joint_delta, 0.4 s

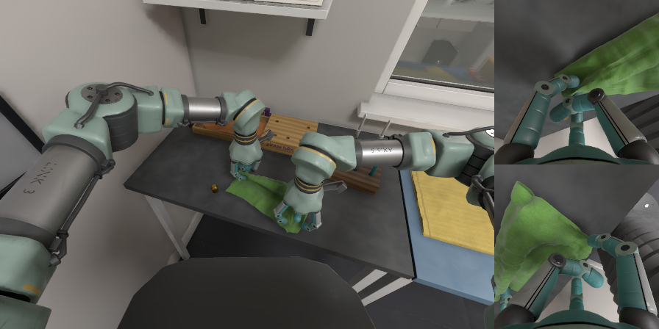R joints 81 37 -96 122 -134 102 75, 399 -139 32, 0 0 -100, -94 34 0, 42, tips 0 27 99, 23 13 146, -29 17 147. L joints 91 6 -108 73 -109 87 -74, 549 -4 34, 0 0 -100, -41 -91 0, 13, tips 0 -28 101, 6 -1 145, -9 -5 147. Torso joints 291. Base. Head -1 47. Camera 106 -2 565, 68 -1 -74, -1 -100 0

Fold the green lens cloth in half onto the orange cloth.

R481496492492483487506501t500501502i500500500m500500500 L500500500500500500500487t500499502i498498500m506502498
